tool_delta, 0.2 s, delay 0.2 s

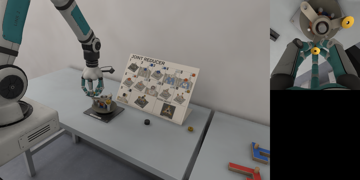R -193 455 884, 0 100 0, -61 0 -79, 20, tips 0 -17 145, 17 -5 145, 11 15 145, -10 15 145, -16 -5 145. Base. Camera 565, 2 43 90, 100 -5 0

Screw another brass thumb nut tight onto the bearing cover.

R500500509500500500485t500512493i485507491m491485490r510485490l515508490 B500500500
